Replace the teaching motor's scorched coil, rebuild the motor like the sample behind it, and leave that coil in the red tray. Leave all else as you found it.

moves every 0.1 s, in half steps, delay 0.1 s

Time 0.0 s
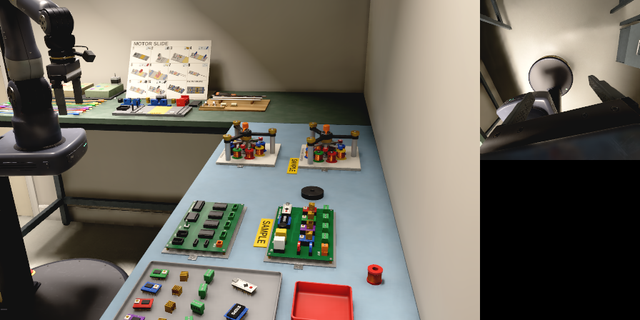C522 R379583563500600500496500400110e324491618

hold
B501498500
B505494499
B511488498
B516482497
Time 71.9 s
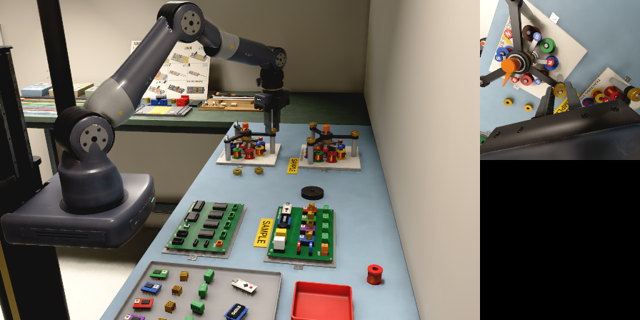C522 R521616599499600501560500580024e460525549

R500496494498384499500
R500496494498390499500
R500496494499432498500
R500496494499484498510
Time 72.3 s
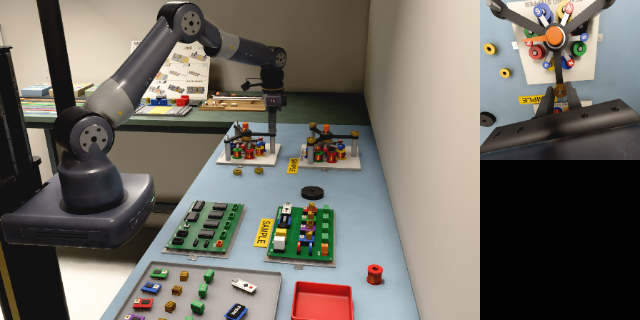C522 R521616599499600501483499599024e460525549

R501496496499544498509
R499498498499594498500
R498500501500614500500
R498500499500616500500
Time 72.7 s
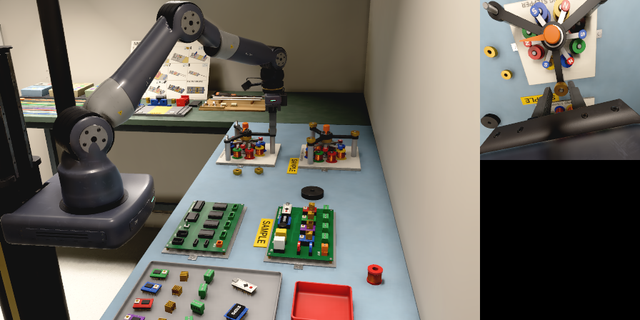C522 R521616598500600500526500596033e460525549

R498498499500618500500
R498498499500616500500
R498498499500616500500
R499498498502616499500
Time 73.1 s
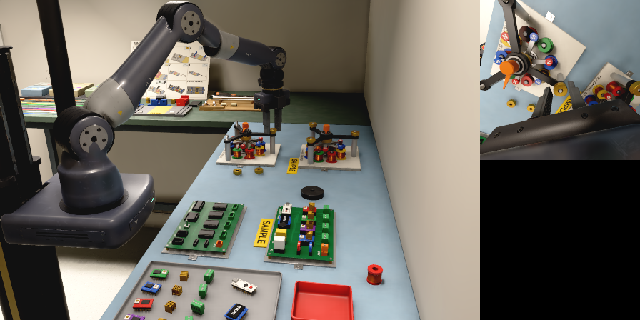C522 R521616598500600500592500540033e460525549

R499498498502616499500
R498498499500618500500
R498498499500618500500
R498498499500618500500
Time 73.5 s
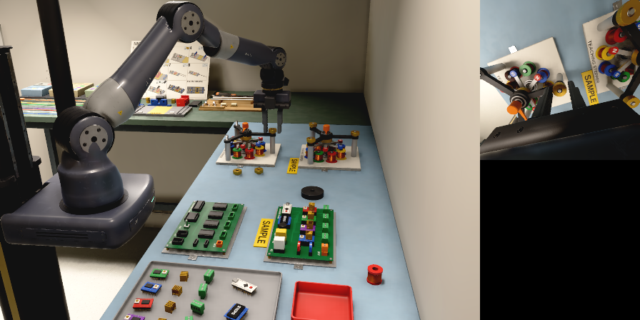C522 R521616599500600500589500454033e460525549

R499498496502618499500
R499498498502618499500
R498498499500618500500
R498498499500616500500
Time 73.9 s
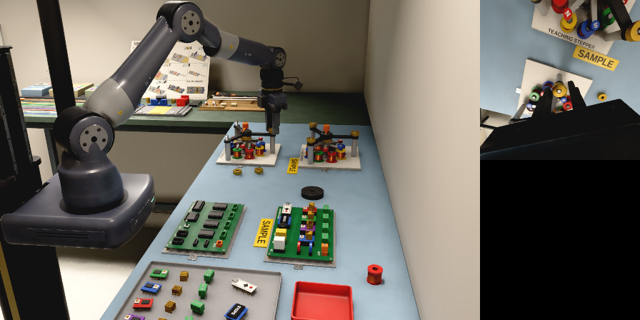C522 R521616598500600500519500402033e460525549

R498498499502616499500
R499498498502616499500
R499498498502616499500
R498498499500616500500
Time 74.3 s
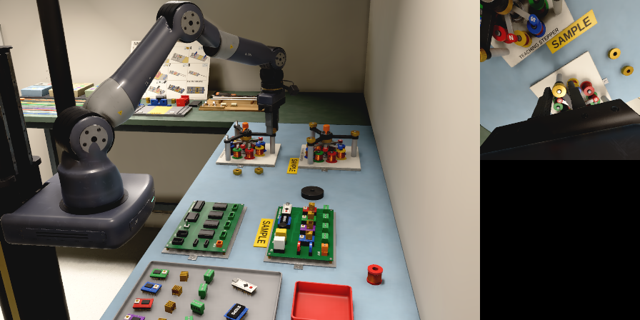C522 R521616598500600500436500423033e460525549

R498498499500618500500
R498498499502618499500
R499498498502618499500
R499498498500610500467
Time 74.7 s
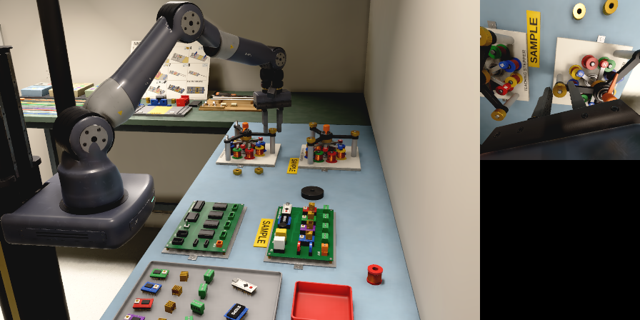C522 R521616598500600500400500502033e460525549

R498498499500566500500
R498498499500522500500
hold
R499498498500492500500
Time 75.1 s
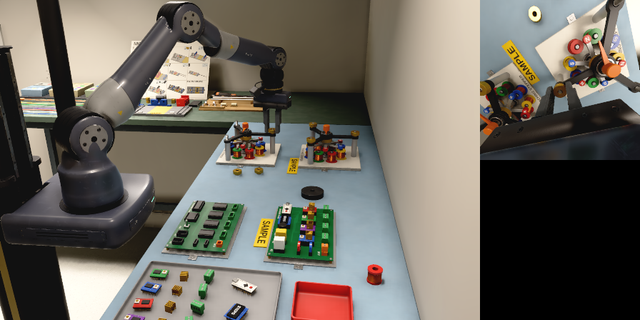C522 R521616598500600500409500542024e460525549

R499498498500450500500
R499498498500406500500
R498498499500386500500
R498498499500384500500
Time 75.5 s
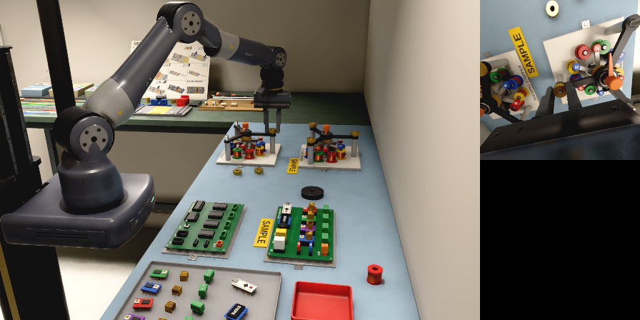C522 R521616598500600500400500495024e460525549

R498498499500384500500
R498498499500384500500
R496498499500382500500
R495498497499382498500
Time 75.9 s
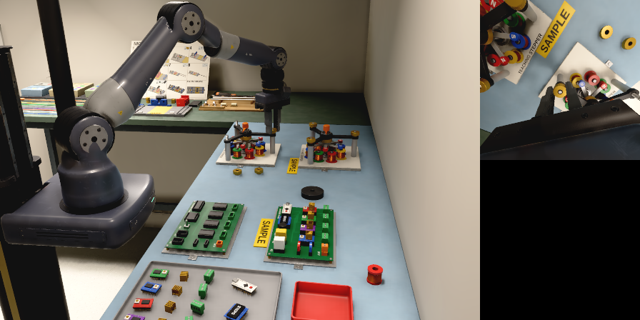C522 R521616599500600500441500420024e460526549

R495498497499382498500
R495498497498384501500
R495498495498382501500
R495498495498382501500
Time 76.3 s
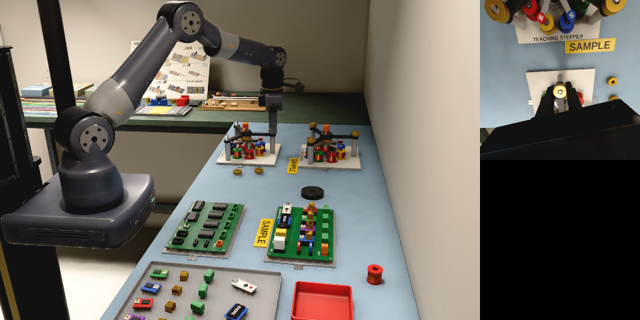C522 R521616599500600501525501403024e460525549

R495498495498382501500
R495498495498382501500
R497498495498382499500
R496498493498384499500
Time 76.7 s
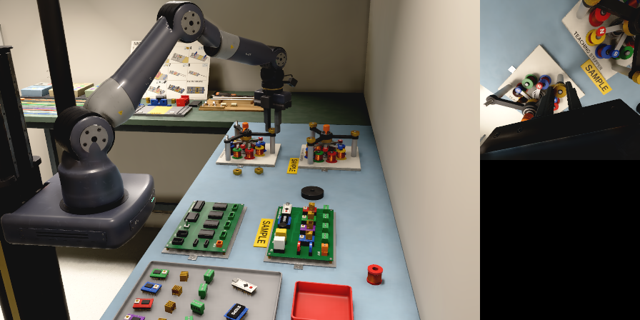C522 R521616599500600501591501460024e460525549

R496498493498382499500
R498498492498382499500
R498498494497382497500
R498498494497384497500
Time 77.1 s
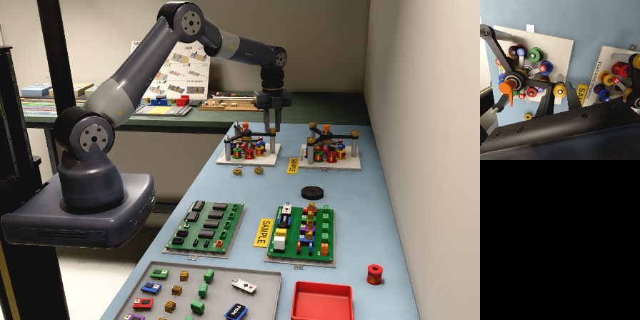C522 R521616599499600501589500546024e460525549

R498498494498384499500
R498498494499382498500
R500498494499382498500
R501498496499390498500
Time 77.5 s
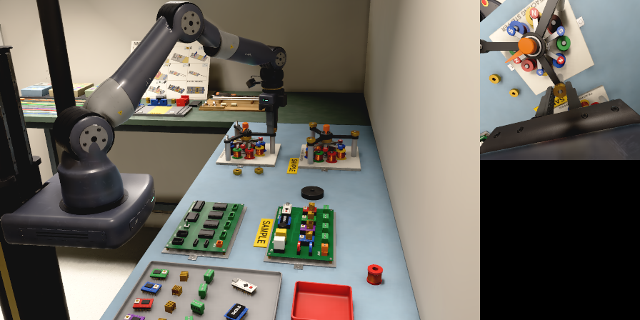C522 R521616599500600501520500598024e460525549

R501498496499432498500
R501498496499478498500
hold
hold
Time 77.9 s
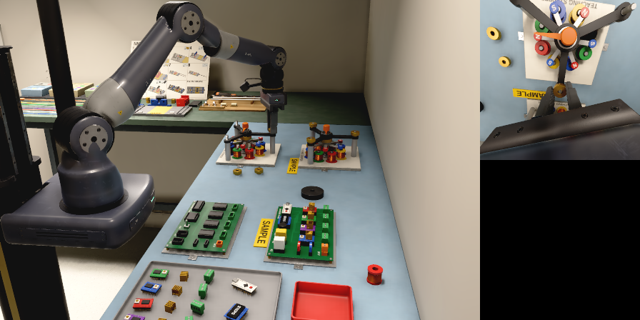C522 R521616599499600500479499598024e460525549

R501498496499550498510
R501498496499600498509
R499498498500618500500
R498498499500618500500
